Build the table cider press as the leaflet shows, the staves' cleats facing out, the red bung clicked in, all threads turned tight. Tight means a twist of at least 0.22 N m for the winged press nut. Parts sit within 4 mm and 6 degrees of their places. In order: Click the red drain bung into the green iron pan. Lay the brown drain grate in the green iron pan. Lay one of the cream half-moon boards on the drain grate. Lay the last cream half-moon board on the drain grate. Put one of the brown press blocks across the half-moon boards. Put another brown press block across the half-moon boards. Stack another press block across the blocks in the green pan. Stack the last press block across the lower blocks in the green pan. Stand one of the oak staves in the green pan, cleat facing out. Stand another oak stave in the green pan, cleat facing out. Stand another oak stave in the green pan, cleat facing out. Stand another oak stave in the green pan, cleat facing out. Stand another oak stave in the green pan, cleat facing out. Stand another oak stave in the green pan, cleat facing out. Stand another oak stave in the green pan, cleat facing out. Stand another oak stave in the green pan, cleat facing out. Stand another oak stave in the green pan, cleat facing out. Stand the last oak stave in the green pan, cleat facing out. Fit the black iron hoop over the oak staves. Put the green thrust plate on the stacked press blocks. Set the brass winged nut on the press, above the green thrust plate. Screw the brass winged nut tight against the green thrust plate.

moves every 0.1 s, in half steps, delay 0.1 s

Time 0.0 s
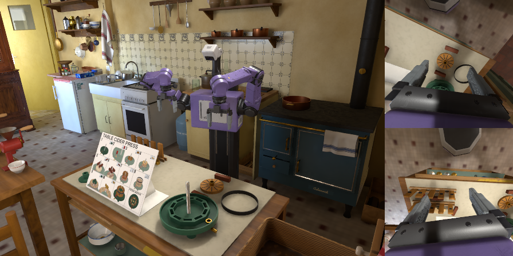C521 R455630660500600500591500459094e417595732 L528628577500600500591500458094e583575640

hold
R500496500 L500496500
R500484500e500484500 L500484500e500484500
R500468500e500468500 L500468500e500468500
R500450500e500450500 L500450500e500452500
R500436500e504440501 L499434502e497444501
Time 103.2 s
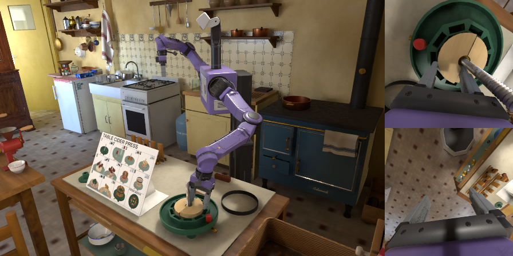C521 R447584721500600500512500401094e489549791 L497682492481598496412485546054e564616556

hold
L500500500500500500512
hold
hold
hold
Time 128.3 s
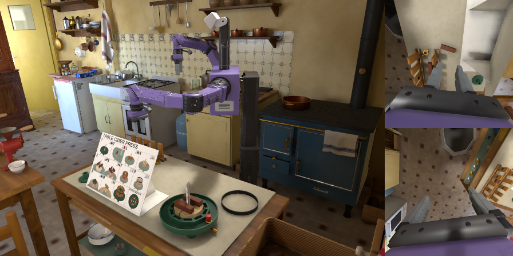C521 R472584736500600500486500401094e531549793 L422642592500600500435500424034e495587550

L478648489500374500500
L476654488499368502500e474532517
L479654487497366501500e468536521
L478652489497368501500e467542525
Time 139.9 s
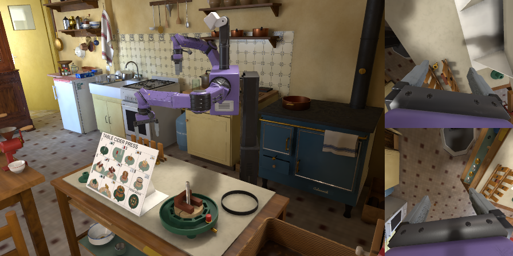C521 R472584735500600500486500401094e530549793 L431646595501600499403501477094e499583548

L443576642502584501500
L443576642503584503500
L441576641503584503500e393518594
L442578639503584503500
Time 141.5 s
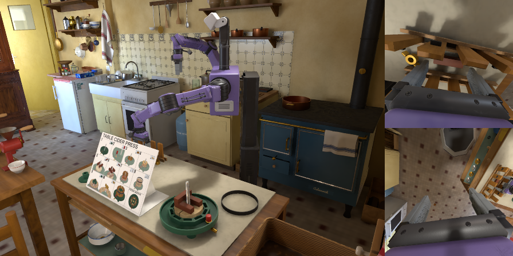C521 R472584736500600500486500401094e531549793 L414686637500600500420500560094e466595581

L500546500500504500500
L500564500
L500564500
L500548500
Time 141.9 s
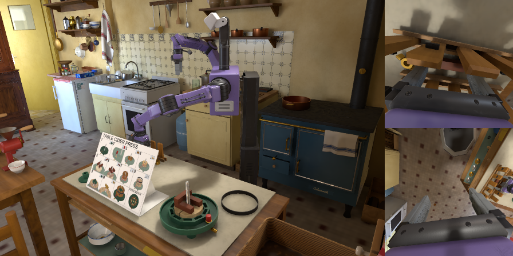C521 R472584735500600500486500401094e531549793 L414693637500600500421500561094e465598583

hold
hold
hold
hold
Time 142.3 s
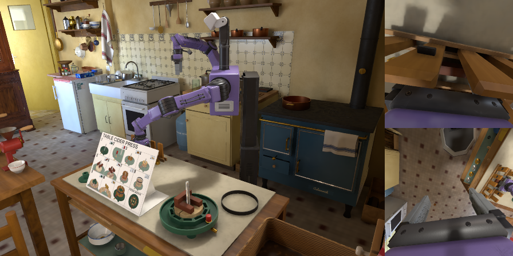C521 R472584735500600500486500401094e531549793 L414697637500600500421500562094e465600585

L500500500500500500460
L500500500500500500460
L500500500500500500490
L500500500500500500490
L500500500500500500490
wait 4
L500466500
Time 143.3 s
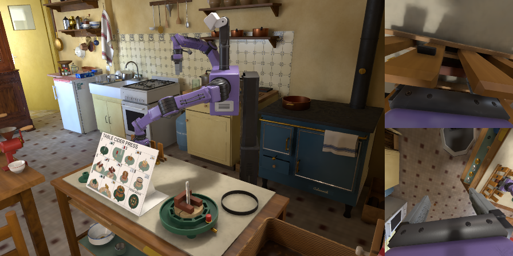C521 R472584735500600500486500401094e531549793 L414697637500600500421500562087e465600585

L500432500e507472477
L500396500
L500378500
L503370499500496500500
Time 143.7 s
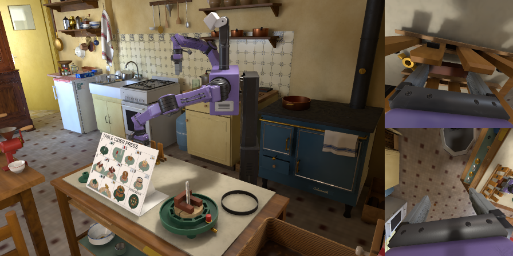C521 R472584735500600500486500401094e530549793 L414685637499600500421500562087e466594581

L505368489500490500500e517438466
L521380460501464498500
L537396428501436498500
L556416394501408498500
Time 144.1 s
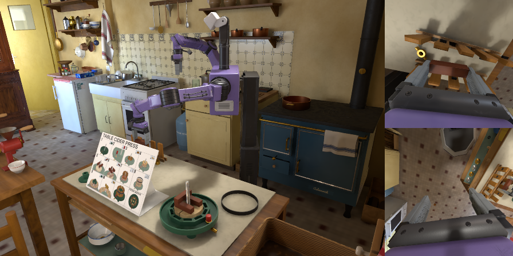C521 R472584736500600500486500401094e530549793 L415667634499600500416499554087e468587576

L566432374501390498500e593468395
L574442364499380497500e609486394
L574448362499376497500
L574448362499374497500
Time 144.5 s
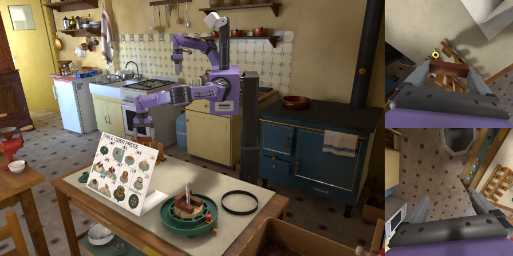C521 R472584735500600500486500401094e530549793 L426655612499600500400499491087e486581556

L574448362499374497500
L576448363499374497500
L576450363499374497500
L576452363501374498500
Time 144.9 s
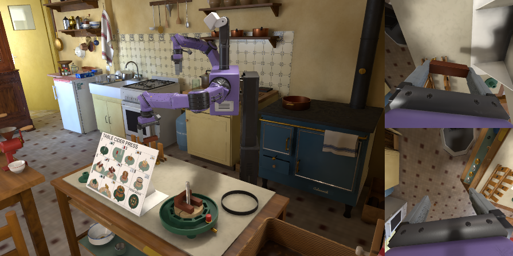C521 R472584736500600500486500401094e531549793 L436647593499600500423500436087e502584546

L574450362499374497500
L574450362499374497500e615570488
L574450362499374497500e608554496
L575450360499374497500
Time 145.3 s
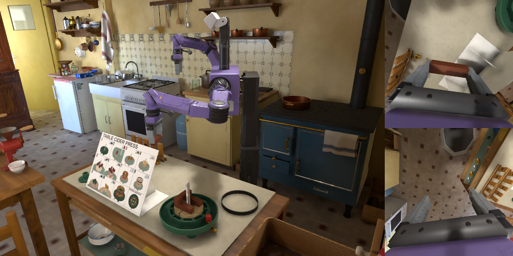C521 R472584735500600500486500401094e531549793 L448639572499600501480501402087e523596541

L576448358498374499500
L574448356499374497500
L574448357499374497500
L576452358499372497500
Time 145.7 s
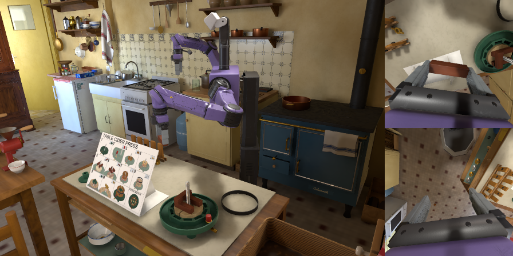C521 R472584735500600500486500401094e531549793 L461630547499600501553501415087e541601542

L576456358499372497500
L577466354498370499500e550482509
L577474352498368499500e541482509
L579484353498368499500e532480506
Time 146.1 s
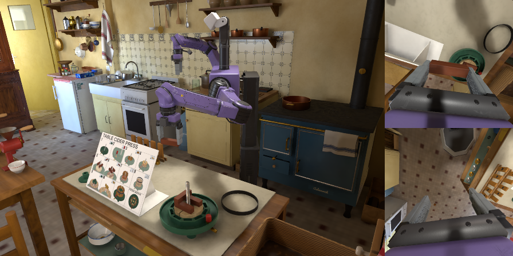C521 R472584736500600500486500401094e530549793 L472624525500600501595500469087e549598543

L579490353498368499500e527480506
L579494353499368497500e516476503
L579500355498370499500e510466501
L573522366498380499500e503472499
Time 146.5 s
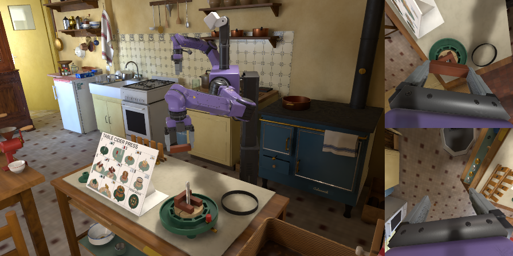C521 R472584735500600500486500401094e530549793 L484623502500600501592500539087e552594544

L563548386496396499500
L541580421496428499500
L524608455
L510624480498482499500
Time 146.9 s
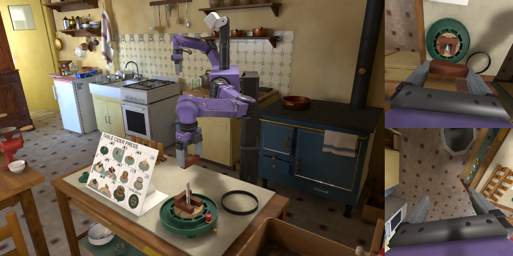C521 R472584735500600500486500401094e531549793 L492633487500600501565499576087e552593544

L504632493e508542507
L503634499e503544505
L500632500e500544506
L500622500
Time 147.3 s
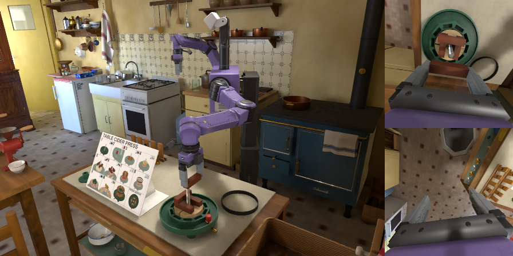C521 R472584735500600500486500401094e531549793 L492652487500600500563499578087e553598544

L500606500
L502572501
hold
hold
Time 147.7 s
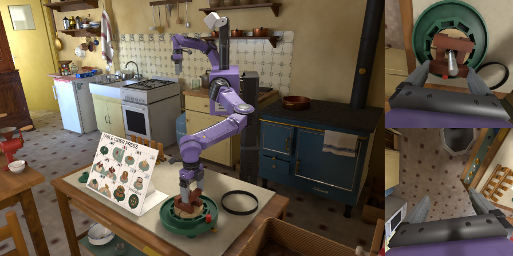C521 R472584735500600500486500401094e531549793 L492668487500600500563500578087e552603545

hold
hold
hold
L500508500
L500518500
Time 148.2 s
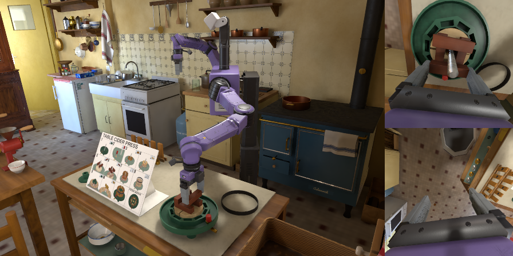C521 R472584735500600500486500401094e531549793 L493669487500600500563500578087e552603545

L500524500
L500524500
hold
hold
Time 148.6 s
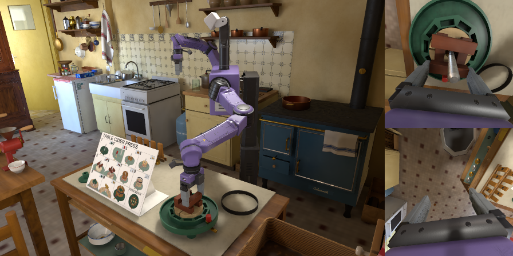C521 R472584735500600500486500401094e531549793 L493672487500600500563500578087e551603545

L500502500
hold
hold
L500502500500502500510
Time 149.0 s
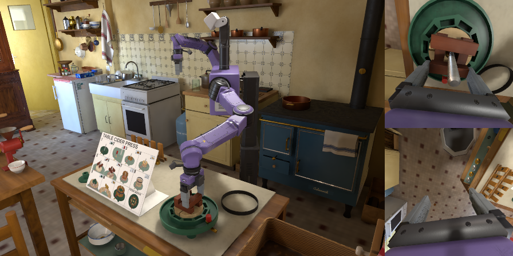C521 R472584736500600500486500401094e531549793 L493673487500600500563500578087e552603545

hold
hold
hold
hold
L499466502e503498499
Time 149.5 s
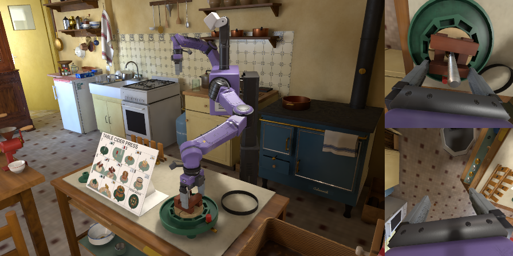C521 R472584735500600500486500401094e531549793 L493673486500600500564500577094e552604545

L499432502e510490501
L500398500e511478499
L499382504500502500460e511474499
L493382523501514498460
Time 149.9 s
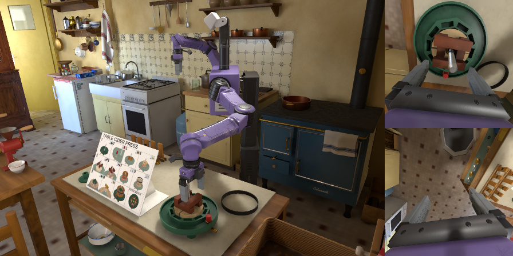C521 R472584735500600500486500401094e530549793 L492663486500600500564500577094e553602545

L485396550499530497460
L471432587497554497473
L461472620495574494500e534500513
L453500643495586494500e529512513
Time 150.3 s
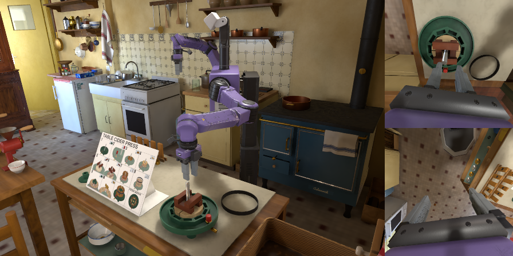C521 R472584735500600500486500401094e530549793 L490648495500600498576501565034e556598545

L450514652495592494500e527522515
L450518654495594496500
L447520655494596498500
L447520655494596500500
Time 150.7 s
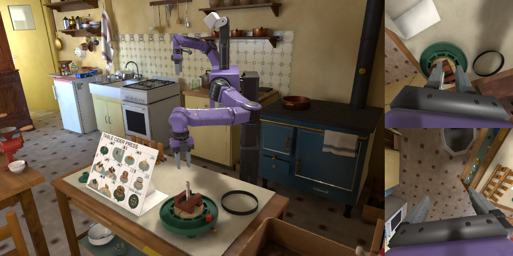C521 R472584735500600500486500401094e530549793 L481650520501600493599500515034e561601548

L447520657496596501500e490518499
L447520657496596501500e479518493
L445520657495596503500e468516490
L445520657495596503500e457510484
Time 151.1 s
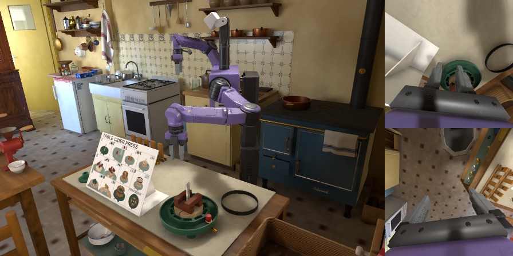C521 R472584736500600500486500401094e530549793 L474652542497599490595500470034e560603547

L445520657494596505500e445504481
L446520659496596505500e429498478
L446520659496596505500e418492474
L446518659498596506500
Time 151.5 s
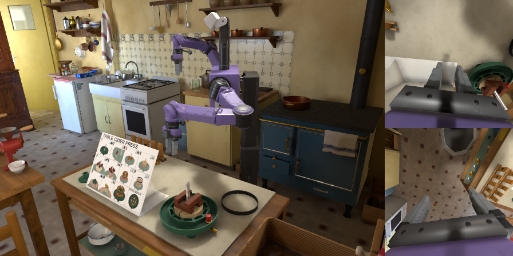C521 R472584735500600500486500401094e530549793 L464656569489599490563499423034e548603544

L446518659498596508500
L446518659500596508500
L446518661500596508500
L447518662501596509500
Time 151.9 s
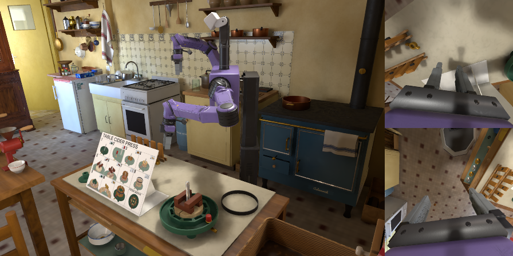C521 R472584735500600500486500401094e530549793 L456658591482598495523499403034e534600541

L447518662501596509500
L447520662504596508500
L451518658504594508500
L458516642506584506500
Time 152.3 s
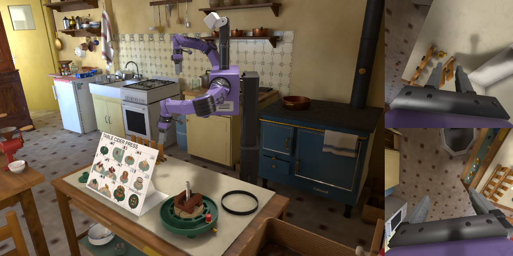C521 R472584735500600500486500401094e530549793 L448661616479598505472499404034e508589544

L465514619506570506500
L477508581505546504500
hold
hold
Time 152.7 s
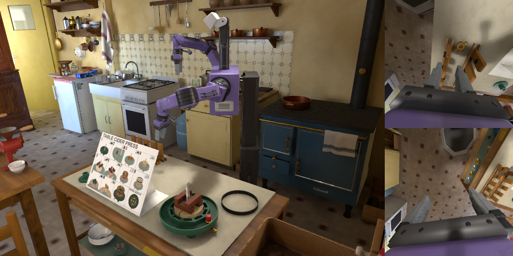C521 R472584736500600500486500401094e531549793 L443663633480597515440500420034e489581554

hold
hold
hold
L500520500e499510497
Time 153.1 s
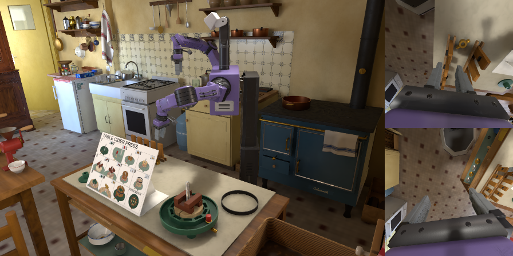C521 R472584735500600500486500401094e530549793 L443663635480597516438500422034e488581555

L500538500e493520502
L500554500e488522505
L500558500e485518508
L500558500
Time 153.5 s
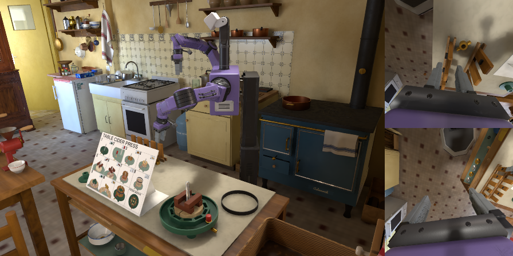C521 R472584735500600500486500401094e531549793 L443669635480597516438500422034e487583555

L502554501
L502538501
hold
hold
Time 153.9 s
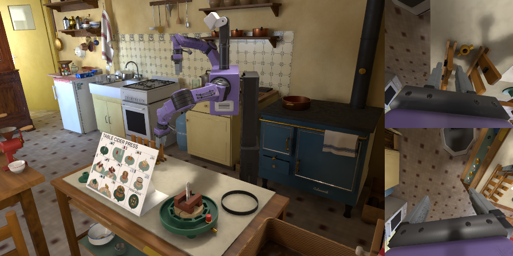C521 R472584736500600500486500401094e530549793 L443677635480597516438500422034e484586557

hold
hold
L500500500500500500466
hold
hold
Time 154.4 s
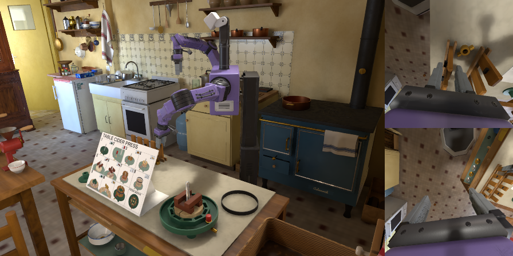C521 R472584735500600500486500401094e530549793 L443677635480597516438500422016e484586558

hold
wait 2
L500468500
L501434496
L505400483500504500500
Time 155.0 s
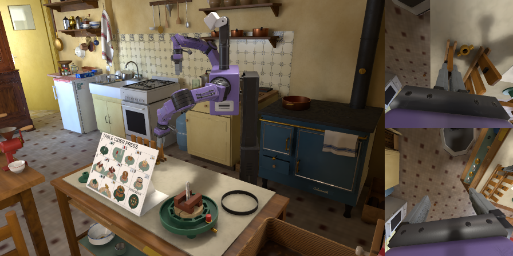C521 R472584735500600500486500401094e530549793 L442673635480597516438500421011e485585557

L516392461500510500500
L532410424500520500500
L547436391500528500500
L557460365500534500500
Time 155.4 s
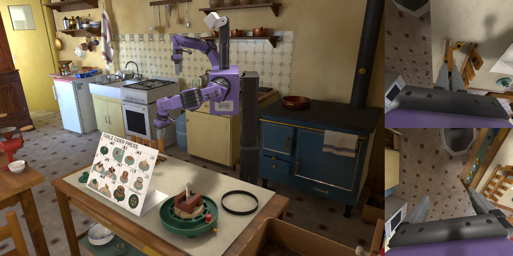C521 R472584736500600500486500401094e530549793 L446658625481597518432500427011e501585547

L562472354501536498500
L565476351501536498500e698596478
L565478351499538497500e680582502
L565480351498538499500e664568520
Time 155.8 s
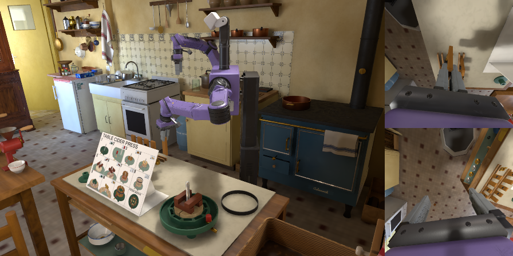C521 R472584735500600500486500401094e530549793 L454654605484596522421500439011e525597541

L564480348498538499500e642554529
L565480346498538499500e619544535
L565478344499538497500e594530534
L565478346499538497500e575520530
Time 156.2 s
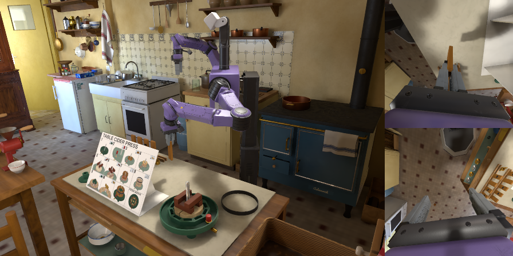C521 R472584735500600500486500401094e530549793 L465650579489596524409499459011e552608546

L565478346499538497500e557510524
L565478346500538500500e542504519
L565478346500538500500e529498513
L565476346500538500500e517492505
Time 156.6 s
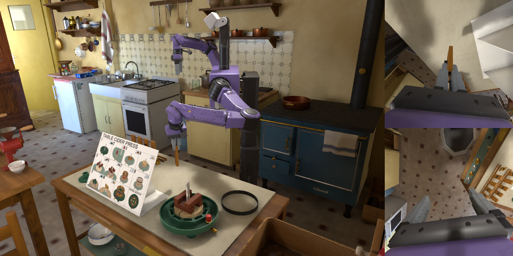C521 R472584736500600500486500401094e530549793 L475647555494596526402500478011e560610549

L565476344498536499500e506488500
L565476344498536499500e494482492
L565476344498538499500e487484490
L565478346499538497500e480470483
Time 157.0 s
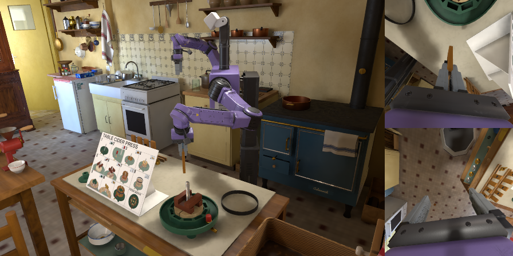C521 R472584735500600500486500401094e531549793 L485643531499596527400499498011e561608549

L565480346498538499500e474454477
L565484346498538499500e470442476
L565488344498538499500e460438475
L563494346498538499500e439454473
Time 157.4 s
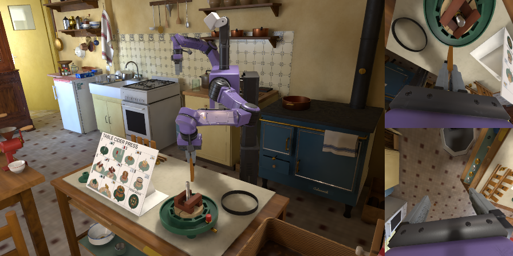C521 R472584735500600500486500401094e531549793 L493641510504596527401499516011e558602547

L560508353498536499500e428470475
L547544383498528499500e431492480
L535580421496520499500
L520600456
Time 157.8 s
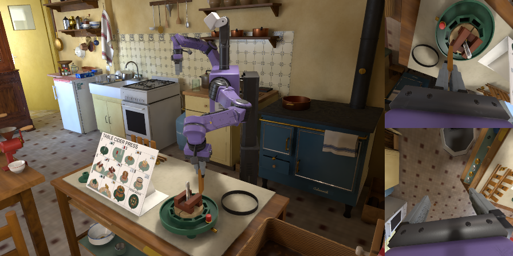C521 R472584735500600500486500401094e531549793 L502645487508596526406499534011e545597542

L511598478
L505570491
hold
hold
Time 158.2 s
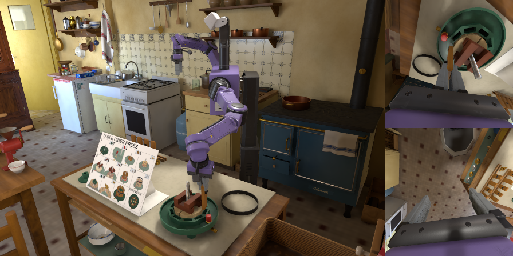C521 R472584735500600500486500401094e531549793 L504658485509597524407500536011e544600542

L500504500500500500500
hold
L500500500
hold
L501506503498500499500
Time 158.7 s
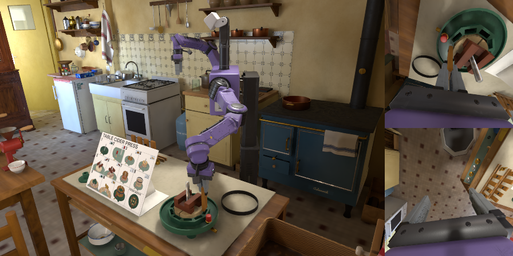C521 R472584735500600500486500401094e530549793 L504659484509597524407500536011e543601542

L503518505495500503500
L503532505493500502500
L503542503
L501544503
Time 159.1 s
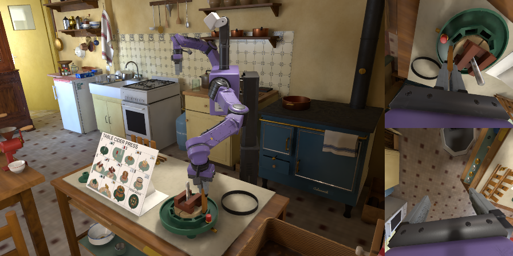C521 R472584735500600500486500401094e530549793 L504663485509597521407500536011e546602543

L500538500
L500528500
hold
hold
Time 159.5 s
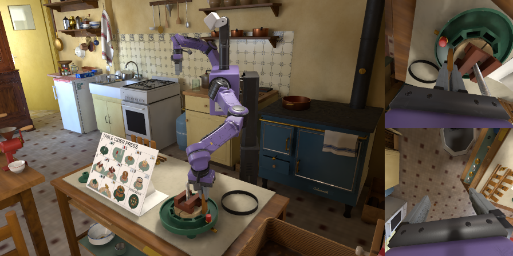C521 R472584736500600500486500401094e530549793 L504667485509597521407500536011e545604543

hold
hold
hold
L500490500
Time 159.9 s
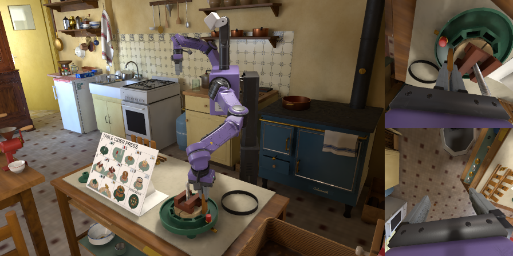C521 R472584736500600500486500401094e530549793 L504667485508597521407500537011e545604543

L500474500
L500456500
L500450500
L500460500
